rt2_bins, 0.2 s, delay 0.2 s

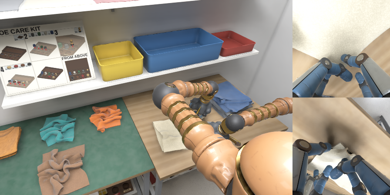R 554 -84 26, 41 1 -91, 11 99 6, 40, tips 0 -47 179, -21 0 142, 0 12 178, -48 0 179. L 736 -111 27, 20 4 -98, 11 99 7, 40, tips 0 12 179, -21 0 142, 0 -48 179, -72 0 179. Base. Camera 25 507 920, 72 -27 -64, -35 -94 1

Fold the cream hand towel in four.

0 128 128 127 128 128 128 203 128 128 128 128 128 128 128 128 128 128 128 128 128 128 127 128 128 128 203 128 128 128 128 128 128 128 128 128 128 128 128 128 128 128
